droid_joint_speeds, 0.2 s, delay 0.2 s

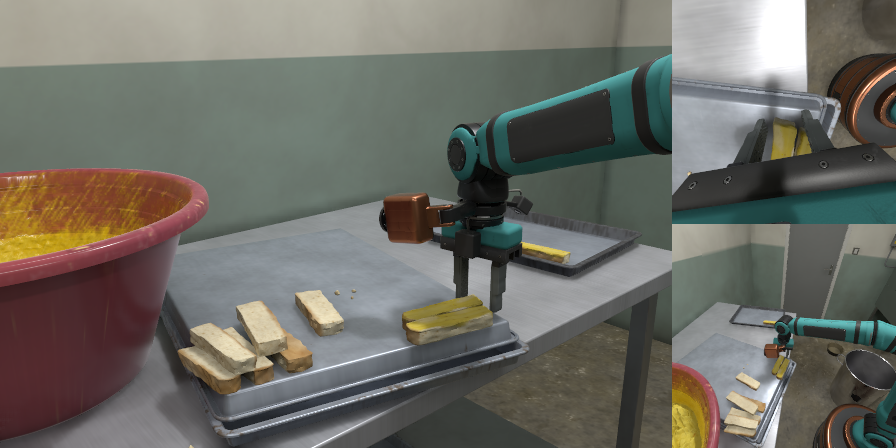R joints -26 6 100 0 74 -116, 643 287 76, 0 0 -100, -61 -79 1, 48. Camera -231 387 442, 95 12 -27, 12 -99 -3

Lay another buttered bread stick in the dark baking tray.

[-0.04, 0.10, -0.12, 0.00, 0.02, 0.04, 0.56]
